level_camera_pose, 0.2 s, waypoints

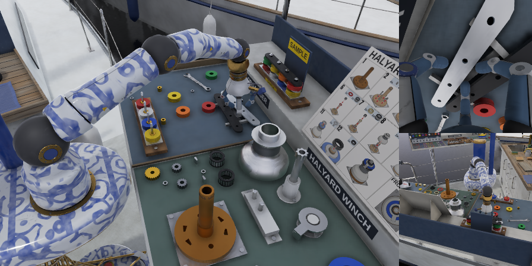R 154 704 939, 10 99 5, -88 11 -46, 46, tips 0 -40 137, 23 13 132, -22 12 132. Base. Camera 1577, 1 66 75, 100 -1 0
R538676485510599505412511454046t500500500i500500500m500500500 B500500500

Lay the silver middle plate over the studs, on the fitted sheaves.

R538676485510599505412511454038t500515497i499501500m500501501
